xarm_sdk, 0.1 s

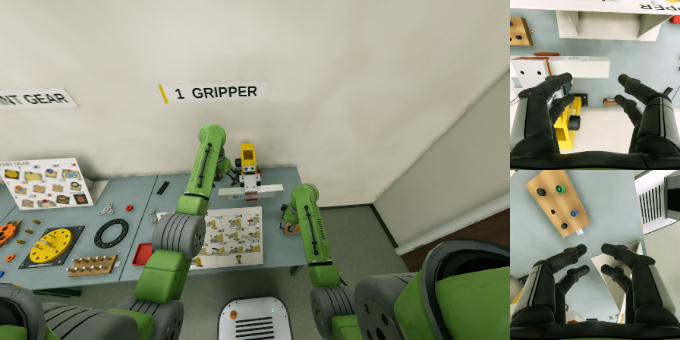R 433 -181 930, 7 10 -99, -91 41 -2, 20, tips 18 -19 145, 18 17 145, -18 17 145, -18 -17 145. L 580 94 1077, 2 0 -100, 1 100 0, 67, tips 18 41 147, 18 -41 147, -18 -41 147, -18 41 147. Base. Camera 111 -7 1683, 65 -6 -76, -9 -100 0
right.set_servo_cartesian([433.0, -180.6, 930.2, -178.8, 7.1, -114.3])
right.set_gripper_position(134)
right.move_thumb(18.1, -19.0, 145.3)
right.move_index(18.4, 17.0, 145.0)
right.move_middle(-18.4, 16.8, 145.0)
right.move_ring(-18.4, -16.8, 144.9)
left.set_servo_cartesian([580.4, 94.3, 1077.5, -180.0, 1.4, 179.4])
left.set_gripper_position(448)
left.move_thumb(18.3, 41.2, 147.0)
left.move_index(18.4, -41.3, 146.7)
left.move_middle(-18.4, -41.3, 146.8)
left.move_ring(-18.4, 40.5, 146.9)
base.move(0.0, 0.0, 0.0)

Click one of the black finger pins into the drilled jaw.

right.set_servo_cartesian([464.9, -192.6, 899.7, -178.5, 10.0, -123.2])
right.set_gripper_position(197)
right.move_thumb(18.1, -22.3, 146.3)
right.move_index(18.4, 22.9, 146.5)
right.move_middle(-18.4, 22.3, 146.5)
right.move_ring(-18.4, -22.3, 146.3)
left.set_servo_cartesian([582.2, 147.6, 1080.3, -180.4, 1.1, 179.5])
left.set_gripper_position(447)
left.move_index(18.4, -41.5, 146.3)
left.move_middle(-18.4, -41.5, 146.3)
left.move_ring(-18.4, 40.5, 147.0)
base.move(0.2, -0.1, 0.0)
